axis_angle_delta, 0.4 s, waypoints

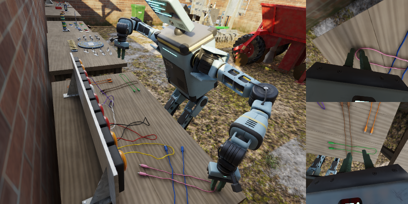R 380 -324 226, 8 2 -100, 42 -91 2, 32. L 322 706 18, 3 6 -100, 79 -62 -1, 18. Base. Camera 785 871 686, -43 -70 -57, -88 47 9

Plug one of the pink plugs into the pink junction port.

right position: 0.0 0.0 0.0
left position: -0.1 0.0 -0.5; rotation: 0.62 -0.79 0.00 0.1
base: 0.0 0.0 0.0
